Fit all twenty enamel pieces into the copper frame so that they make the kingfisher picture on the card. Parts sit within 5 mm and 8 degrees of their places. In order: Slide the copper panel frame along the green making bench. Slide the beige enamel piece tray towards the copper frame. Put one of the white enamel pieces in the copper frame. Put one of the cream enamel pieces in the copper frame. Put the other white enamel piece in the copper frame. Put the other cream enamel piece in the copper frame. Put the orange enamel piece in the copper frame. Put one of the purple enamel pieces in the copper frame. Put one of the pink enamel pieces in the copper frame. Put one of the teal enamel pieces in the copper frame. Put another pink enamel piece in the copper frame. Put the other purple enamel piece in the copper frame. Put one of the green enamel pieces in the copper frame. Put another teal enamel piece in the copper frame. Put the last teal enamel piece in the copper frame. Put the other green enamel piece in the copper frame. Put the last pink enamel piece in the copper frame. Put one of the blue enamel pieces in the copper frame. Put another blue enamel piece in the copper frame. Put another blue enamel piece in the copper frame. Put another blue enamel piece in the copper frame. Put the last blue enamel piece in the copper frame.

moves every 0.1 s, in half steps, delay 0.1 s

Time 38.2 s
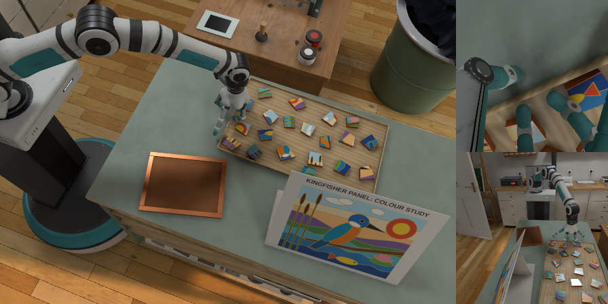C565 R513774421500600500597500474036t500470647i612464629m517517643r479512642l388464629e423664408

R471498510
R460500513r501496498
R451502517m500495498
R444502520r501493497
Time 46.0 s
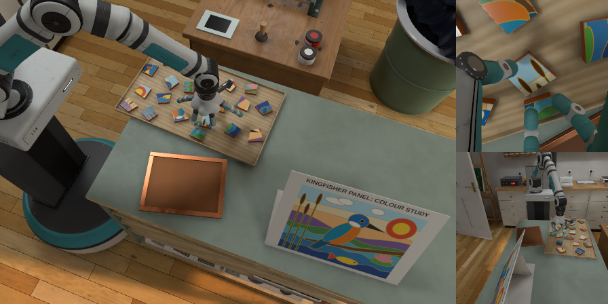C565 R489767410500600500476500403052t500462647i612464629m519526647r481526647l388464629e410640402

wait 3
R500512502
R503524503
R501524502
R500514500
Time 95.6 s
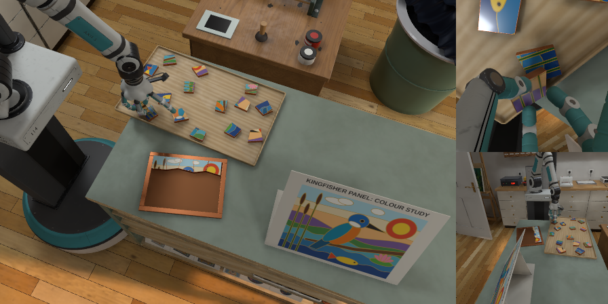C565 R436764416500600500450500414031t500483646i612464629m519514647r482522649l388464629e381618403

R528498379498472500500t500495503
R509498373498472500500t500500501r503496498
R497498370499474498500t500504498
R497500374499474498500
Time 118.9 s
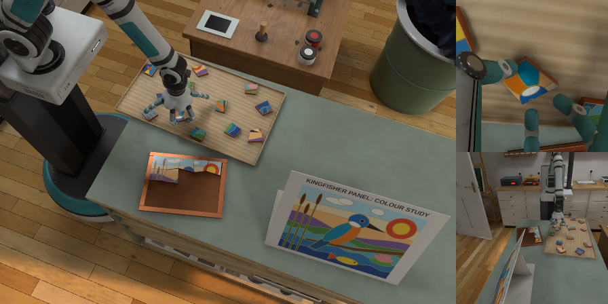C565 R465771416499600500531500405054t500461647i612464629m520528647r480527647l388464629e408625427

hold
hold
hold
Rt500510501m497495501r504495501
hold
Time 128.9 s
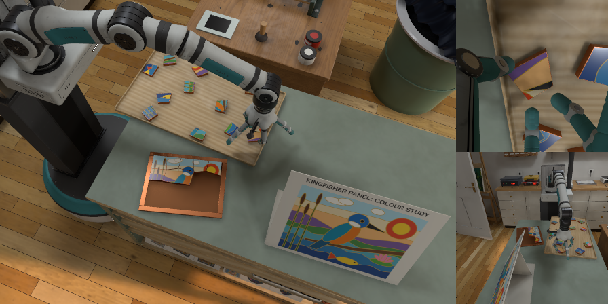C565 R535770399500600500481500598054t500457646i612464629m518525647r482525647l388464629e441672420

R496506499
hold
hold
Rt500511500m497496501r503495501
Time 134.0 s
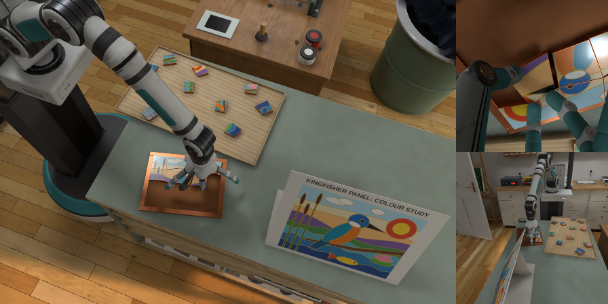C565 R486770356500600500490500599036t500471648i612464629m515520649r488521649l388464629e417644400

R496508507
R498506501
hold
hold
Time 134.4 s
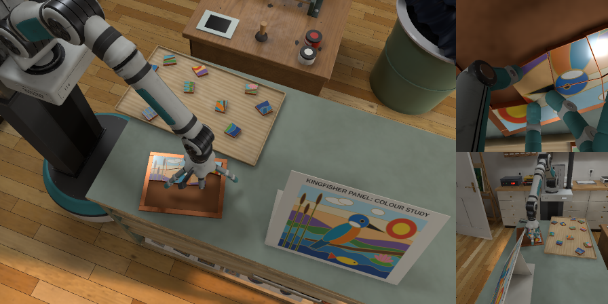C565 R485771358500600500490500599036t500470649i612464629m515519649r488521649l388464629e418644400

Rt500491499m504505500r496505500
Rt500493498
Rt500493497m503505499r497505499
Rt500488499m503505500r496506500
Rt500492501m501503500r498503500
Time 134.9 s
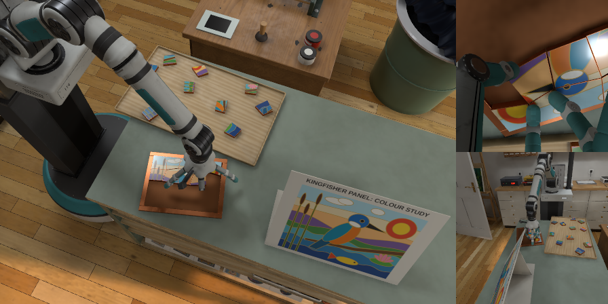C565 R485771358500600500490500599046t500464646i612464629m518523648r485524648l388464629e418644400

Rt500496502m500501500r498500500
Rt500501501m499500499r499498499
Rt500502500
Rt500502499
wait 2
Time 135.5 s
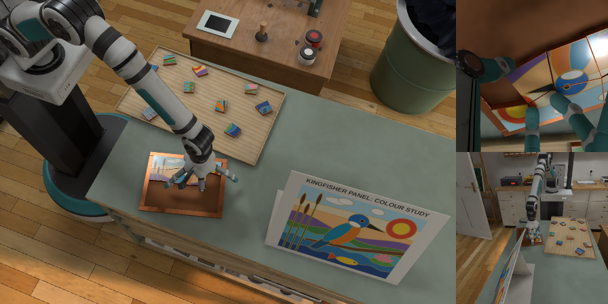C565 R485771358500600500490500599052t500459647i612464629m518525647r482525647l388464629e418644400

R498488501
R497478503
R498470516500506500500
R498468536500512500500
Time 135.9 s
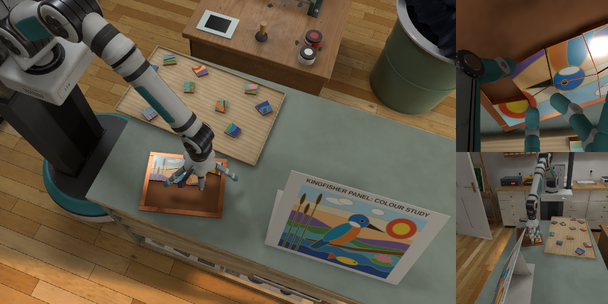C565 R485767359500600500492500600052t500459647i612464629m518525647r482525647l388464629e416642401

R497474567500520500500
R497482594500530500500
R498490613500536500500
R497494620500538500500
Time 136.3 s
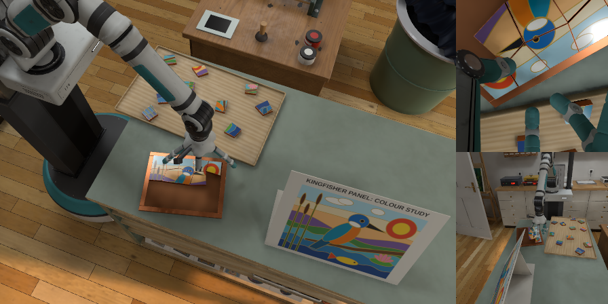C565 R485763378500600499513501599052t500459647i612464629m518525647r482525647l388464629e414634411

R496498622502538500500
R496498622502538500500
R497500620502540500500
R497498620502540500500
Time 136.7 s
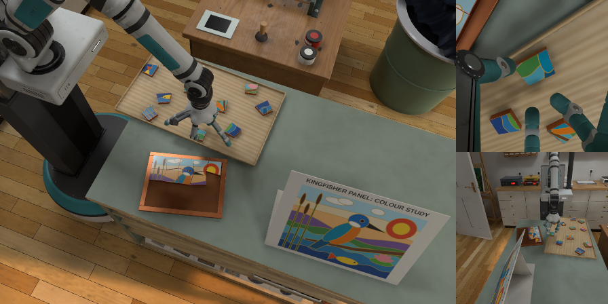C565 R485763406500600499542501591052t500459647i612464629m518525647r482525647l388464629e413630424

R496498622500538500500
R496498622500538498500
R495500620502540499500
R495498620502540500500
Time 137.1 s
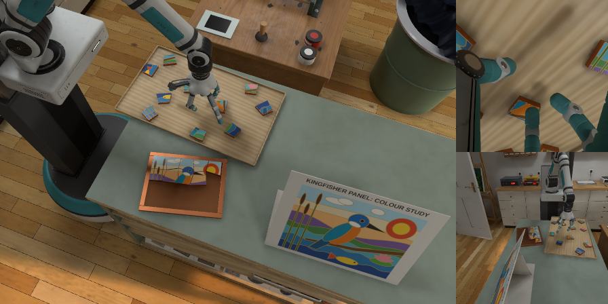C565 R484763433500600499567501575052t500459647i612464629m518525647r482525647l388464629e413628436

R497498620502538500500
R497502618502538499500
R497506608502536499500
R497510594502530500500
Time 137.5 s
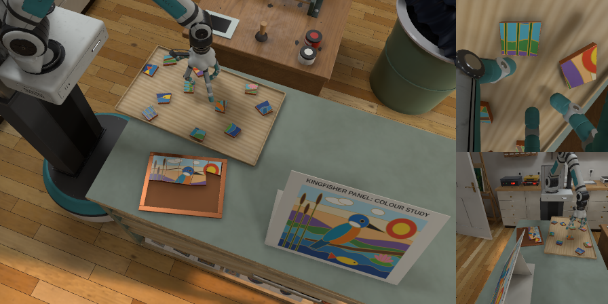C565 R484764459500600499585500552052t500459647i612464629m518525647r482525647l388464629e413629447

R497512567502522500500
R497512540502514500500
R498506518
hold
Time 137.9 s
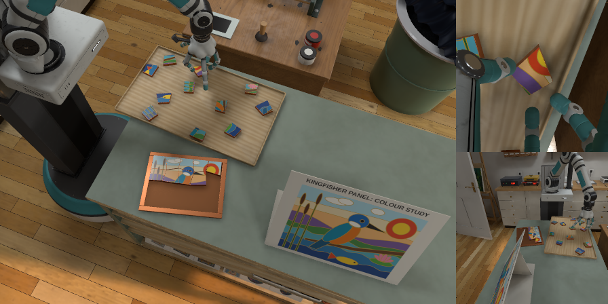C565 R484767470500600499591501542052t500459647i612464629m518525647r482525647l388464629e415631452

hold
hold
hold
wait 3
R499512498
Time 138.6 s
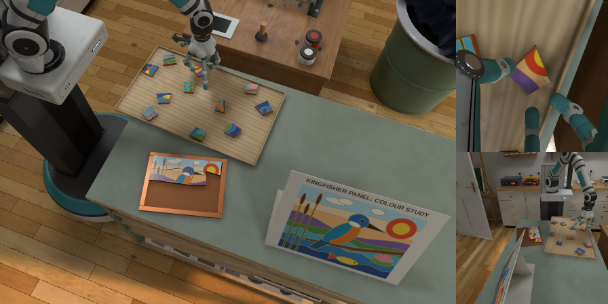C565 R484767470500600500591500542052t500459647i612464629m518525647r482525647l388464629e415631452

R499524498
R499524498
R497514497
R496504499
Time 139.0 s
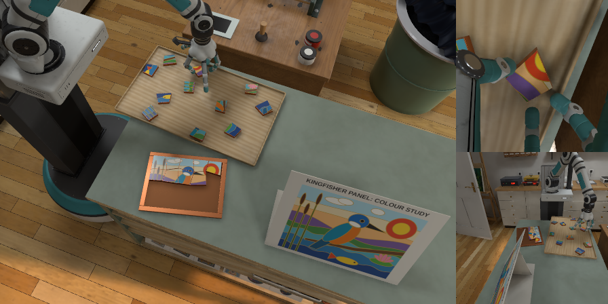C565 R484771469500600500591500542052t500459647i612464629m518525647r482525647l388464629e418633453

hold
hold
hold
Rt500511501m497495501r503495501
hold
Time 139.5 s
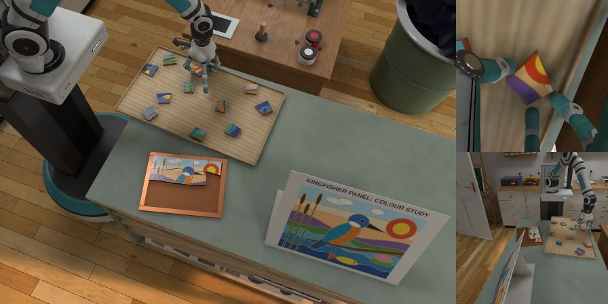C565 R484772469500600500591500542051t500459647i612464629m518525647r482525647l388464629e418633453

Rt500512500m496494500r504495500
Rt500510499m496494499r505493498
Rt500513497m494492497r506492497
Rt500513496m494491496
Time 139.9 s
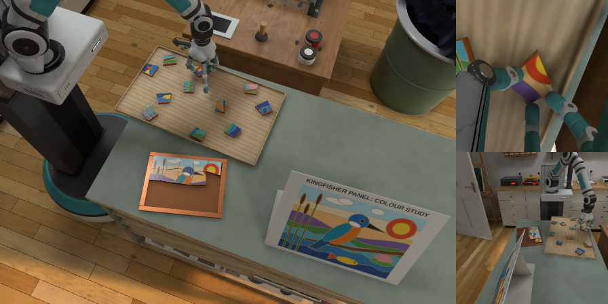C565 R484771469500600500591500542035t500472648i612464629m514520648r487520648l388464629e417633453

Rt500515495m494489495
Rt500516493
Rt500516491m496487495
Rt500515491m498486494
hold
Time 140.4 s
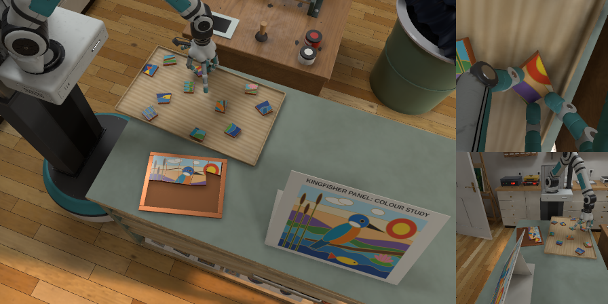C565 R484771469500600500591500542034t500472648i612464629m513521649r487521648l388464629e417633453

hold
R498486500
R497470495
R498466481500502500500
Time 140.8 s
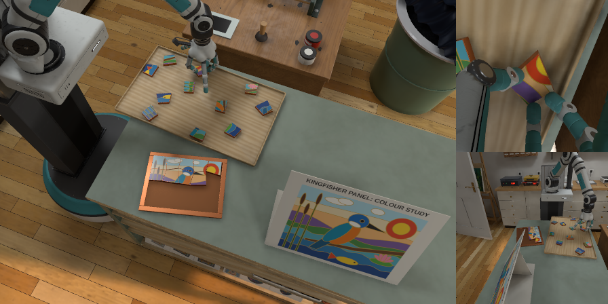C565 R484770469500600500591500542035t500472647i612464629m513521648r488521648l388464629e416632452

R501472461500506500500
R508478430500510500500
R511486400500512500500
R513492382500514500500
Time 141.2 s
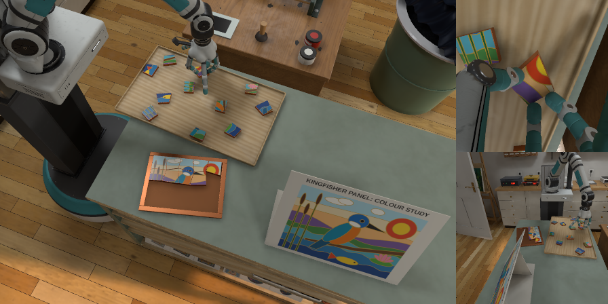C565 R485765461500600500592500538035t500472647i612464629m513521648r488521648l388464629e414630448

R513496374500516500500
R514498372498518500500
R514498372498518500500
R514498372498516500500
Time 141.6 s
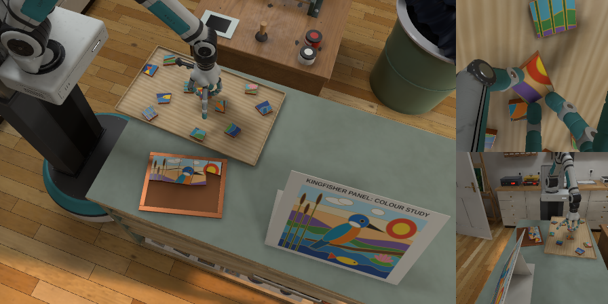C565 R489764430500600500597500525035t500473647i612464629m513521648r488521648l388464629e416631432

R514498370498516500500
R514498370498518500500
R514498372500518500500
R514498372500516498500
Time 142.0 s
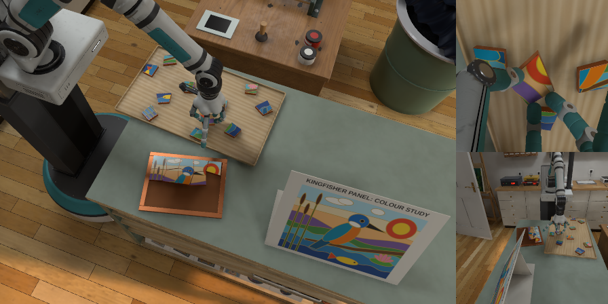C565 R492764401499600500599501513035t500473647i612464629m513521648r488521648l388464629e418635419

R514498370499516498500
R514498372498516500500
R513500374498516500500
R513504384498516500500
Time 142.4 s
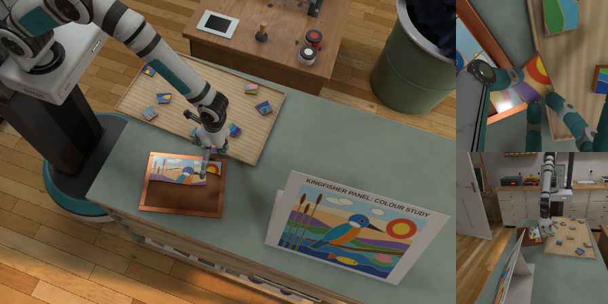C565 R495764376500600501600500502035t500473647i612464629m513521648r488521648l388464629e420641409

R511508400498514500500
R506510430498510500500
R502508455498506500500
R501502480
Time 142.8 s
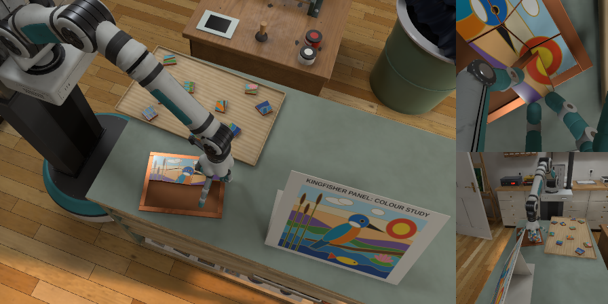C565 R498766354500600500600500491035t500473647i612464629m513521648r488521648l388464629e423652398

hold
hold
hold
hold
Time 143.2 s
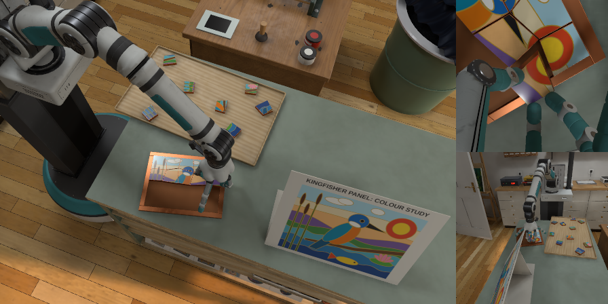C565 R498767352500600500600500490035t500473647i612464629m513521648r488521648l388464629e423652398

hold
R500498502
hold
R498498501
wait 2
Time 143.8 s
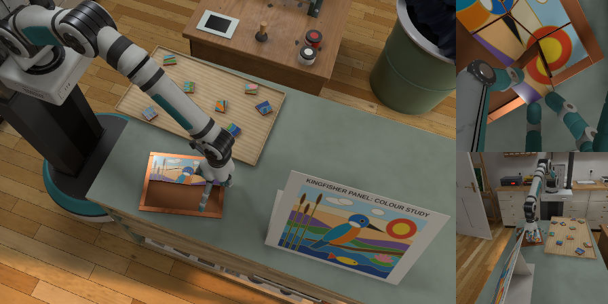C565 R498767352500600499600500491035t500473647i612464629m513521648r488521648l388464629e423652398

R494502501
R492506500500502498500
R494508501
R498510501
R495508505
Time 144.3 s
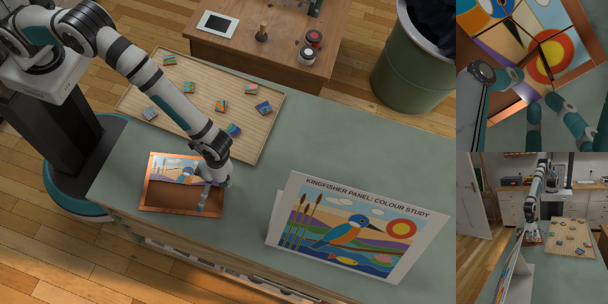C565 R497768352501600500599499490035t500473647i612464629m513521648r488521648l388464629e423652398

R491504510
R492500508
R495500503
R498504501
